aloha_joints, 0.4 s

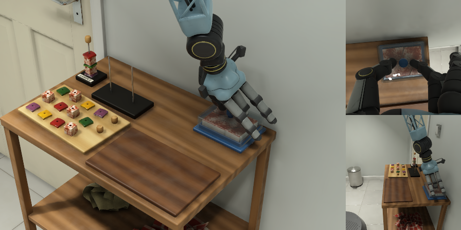R joints -10 77 0 79 -133 -2 -141, 876 152 75, 38 9 -92, 24 -97 1, 33, tips 0 -29 176, 30 116 164, 0 27 179, -30 116 164. Torso joints 883. Camera 147 -836 967, 39 70 -60, 87 -49 1
[-0.178, 1.342, -0.001, 1.383, -2.314, -0.027, -2.461, 0.21, 0.000, -0.029, 0.176, 0.030, 0.116, 0.164, 0.000, 0.027, 0.179, -0.030, 0.116, 0.164, 0.883]

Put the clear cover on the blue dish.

[-0.167, 1.284, 0.012, 1.448, -2.320, -0.017, -2.467, 0.23, 0.000, -0.031, 0.176, 0.030, 0.125, 0.158, 0.000, 0.030, 0.179, -0.030, 0.125, 0.157, 0.883]
